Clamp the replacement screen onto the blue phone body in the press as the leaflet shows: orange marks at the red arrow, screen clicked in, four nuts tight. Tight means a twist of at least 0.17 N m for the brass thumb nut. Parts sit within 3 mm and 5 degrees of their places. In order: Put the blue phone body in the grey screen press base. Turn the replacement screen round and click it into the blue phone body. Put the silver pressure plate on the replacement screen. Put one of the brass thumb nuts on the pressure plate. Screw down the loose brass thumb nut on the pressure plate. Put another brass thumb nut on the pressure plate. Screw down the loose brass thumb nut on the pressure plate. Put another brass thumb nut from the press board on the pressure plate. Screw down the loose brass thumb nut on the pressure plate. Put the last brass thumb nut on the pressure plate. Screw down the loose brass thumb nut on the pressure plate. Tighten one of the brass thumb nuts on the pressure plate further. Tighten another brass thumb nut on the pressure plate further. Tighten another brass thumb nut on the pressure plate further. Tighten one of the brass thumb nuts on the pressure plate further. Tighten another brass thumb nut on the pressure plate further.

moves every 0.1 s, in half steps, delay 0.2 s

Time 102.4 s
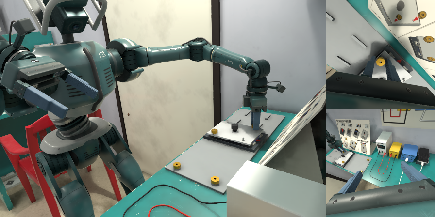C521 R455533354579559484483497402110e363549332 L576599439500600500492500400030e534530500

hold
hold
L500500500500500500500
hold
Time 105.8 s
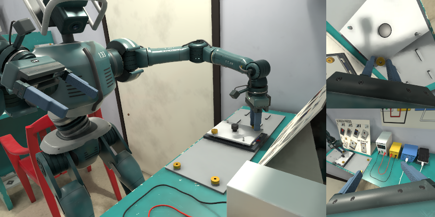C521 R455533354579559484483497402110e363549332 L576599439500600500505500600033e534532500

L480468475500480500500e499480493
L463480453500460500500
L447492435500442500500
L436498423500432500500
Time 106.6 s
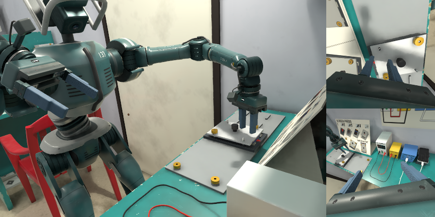C521 R455533354579559484483497402110e363549332 L562593422501600500453500588037e535529491

Re504504499 L432502416500426500500e491492427
L432500419500426500500e484494428
L432502419500426500500e478496425
L433500420500428500500e474496424
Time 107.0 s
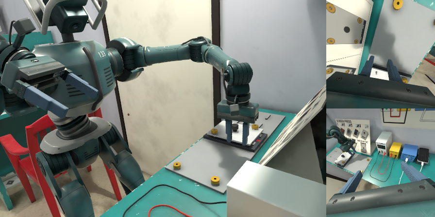C521 R455533354579559484483497402110e363549332 L547594404501600500414500552037e533528476

L437502424500432500500e471502426
L443500430499438501500
L456508445499452499500
L468516461499466499500
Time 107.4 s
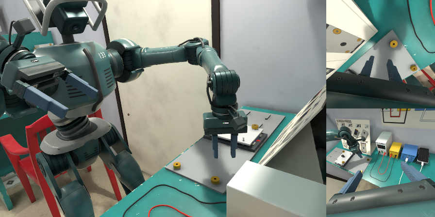C521 R455533354579559484483497402110e364549332 L533594386500600501400500501037e528527460

L484524479500480500500
L495528494
L500518500
hold
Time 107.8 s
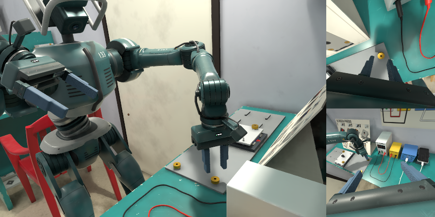C521 R455533354579559484483497402110e364549332 L526597377501600500403501474037e523529451

L500500500
hold
L500502500
L500512500
L497522500
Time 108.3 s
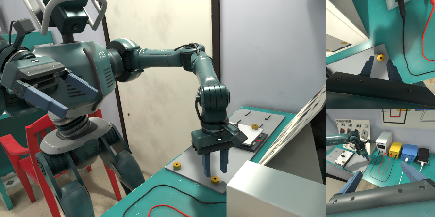C521 R455533354579559484483497402110e364549332 L526599377501600500403501474037e523531451

L497524500
L500520500
L500518500
L500516500
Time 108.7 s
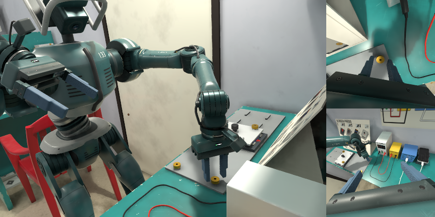C521 R455533354579559484483497402110e364549332 L526603377500600500403501474037e523533450

hold
hold
L500500500500500500478
hold
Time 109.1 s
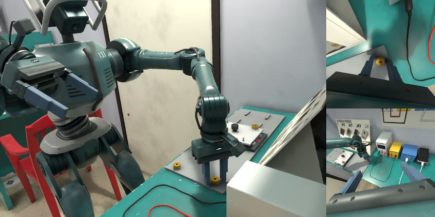C521 R455533354579559484483497402110e364549332 L526606377501600500403501474037e523534450

hold
hold
hold
hold
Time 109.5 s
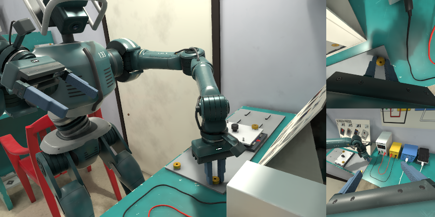C521 R455533354579559484483497402110e364549332 L526606377501600500403501474023e523534450

L500482500
L500462500500498500490
L503442503500496500500
L504436510500490500500
L511444530500470500500
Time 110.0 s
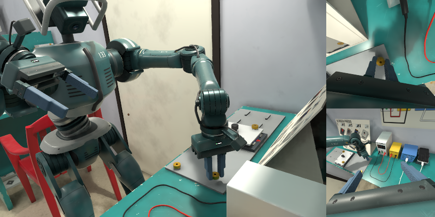C521 R455533354579559484483497402110e364549332 L526601377501600500404501473023e523532450

L523462555500446500500
L531480580501422501500
L536494594501406501500
L537500598501398501500
